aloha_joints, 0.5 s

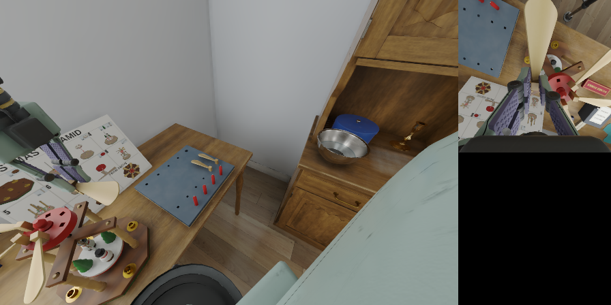R joints -81 113 56 109 52 112 -90, 560 111 347, -3 -4 -100, -74 67 0, 12. Torso joints 602. Base. Head -35 43. Camera 224 -47 597, 60 -42 -68, -57 -82 0
[-1.419, 1.976, 0.969, 1.894, 0.900, 1.947, -1.575, 0.10, 0.602, 0.000, 0.000, 0.000, -0.605, 0.751]

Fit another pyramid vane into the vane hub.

[-1.601, 1.943, 1.005, 1.945, 0.930, 1.907, -1.747, 0.07, 0.602, 0.000, 0.000, 0.000, -0.605, 0.751]
